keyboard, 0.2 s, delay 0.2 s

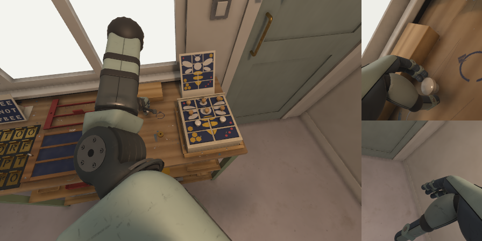R 519 353 -71, 0 100 0, 73 0 69, 81, tips 13 -10 103, 18 89 104, 3 90 105, -11 90 102. L -188 687 490, -2 100 0, -3 0 -100, 37, tips 13 -14 105, 20 -64 105, 5 -64 105, -9 -34 56. Base. Head 47 58. Camera 712, 0 85 52, 100 0 0

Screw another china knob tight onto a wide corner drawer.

L> x7 thumb 0 -5 0 index 0 5 0 middle 0 3 0
